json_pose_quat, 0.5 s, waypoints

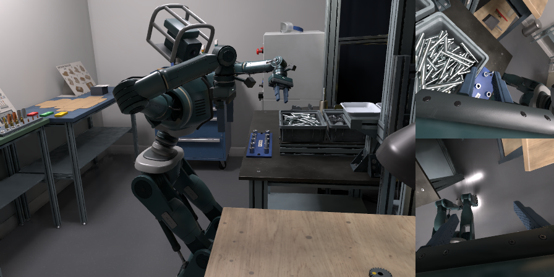R 309 -368 1098, 0 0 -100, 0 -100 0, 110. L 427 269 1043, 14 -70 -70, -82 -48 31, 32. Base. Camera 576 -1472 1410, -27 91 -30, 96 27 -4
{"right": {"position": [0.309, -0.368, 1.098], "rotation": [0.001, 1.000, 0.000, 0.000], "gripper": 0.110}, "left": {"position": [0.427, 0.269, 1.043], "rotation": [0.307, 0.825, -0.409, 0.239], "gripper": 0.032}, "base": [0.000, 0.000, 0.000]}

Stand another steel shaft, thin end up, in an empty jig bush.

{"left": {"position": [0.490, 0.376, 1.036], "rotation": [0.129, 0.968, -0.214, -0.016]}}
